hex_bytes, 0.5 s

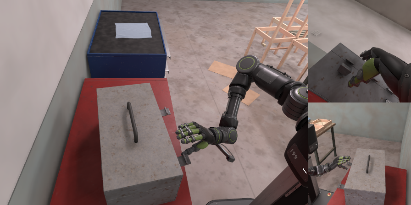R 130 566 387, -88 26 -39, -25 -96 -9, 83, tips 16 -2 114, 25 99 110, 7 102 115, -11 101 110, -29 95 92. Camera 1585, 4 69 72, 100 -5 0

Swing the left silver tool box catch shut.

91BA458177DC8167F9000800800800800800800800800800800800800800800800
